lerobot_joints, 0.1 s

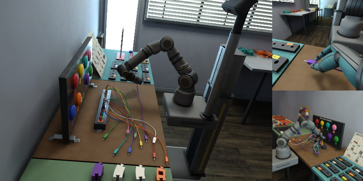R joints 34 39 37 102 -46 98 -136, 365 -150 60, -2 -67 -74, -99 10 -7, 2, tips 13 29 105, 13 50 105, 6 38 54. Torso joints 450. Base. Camera 473 1201 734, -7 -88 -48, -99 2 12
{"j1.pos": 33.5, "j2.pos": 39.0, "j3.pos": 37.0, "j4.pos": 101.6, "j5.pos": -45.7, "j6.pos": 98.1, "j7.pos": -136.0, "grip.pos": 2, "thumb_x.pos": 13.3, "thumb_y.pos": 29.4, "thumb_z.pos": 104.6, "index_x.pos": 13.1, "index_y.pos": 50.2, "index_z.pos": 105.4, "middle_x.pos": 5.8, "middle_y.pos": 37.6, "middle_z.pos": 54.0, "t1.pos": 450.2, "forward.pos": 0.0, "left.pos": 0.0, "turn_left.pos": 0.0}

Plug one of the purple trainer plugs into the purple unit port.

{"j1.pos": 38.5, "j2.pos": 37.1, "j3.pos": 41.8, "j4.pos": 94.2, "j5.pos": -37.3, "j6.pos": 98.8, "j7.pos": -140.5, "grip.pos": 0, "thumb_x.pos": 13.5, "thumb_y.pos": 34.5, "thumb_z.pos": 103.3, "index_x.pos": 13.6, "index_y.pos": 45.1, "index_z.pos": 104.1, "middle_x.pos": 5.8, "middle_y.pos": 37.8, "middle_z.pos": 54.1, "t1.pos": 450.4, "forward.pos": 0.1, "left.pos": 0.0, "turn_left.pos": 0.0}
